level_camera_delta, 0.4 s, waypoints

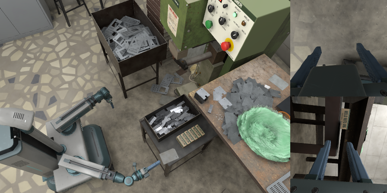R 28 1479 298, 86 -1 51, -1 -100 0, 36. L -416 1719 899, 0 100 1, 66 0 -75, 80. Camera 2008, -4 87 49, 100 5 0

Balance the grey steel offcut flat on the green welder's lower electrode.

R531499517500500499500
